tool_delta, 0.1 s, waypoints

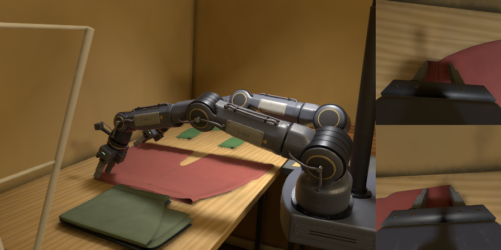R -202 489 1682, -70 64 32, 42 0 91, 55. L -286 489 1285, -42 88 21, 45 0 89, 51. Base. Camera 507, 1 23 97, 100 -3 0

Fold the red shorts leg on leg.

R497497502500500501496 L497503504499498500494 B500500500
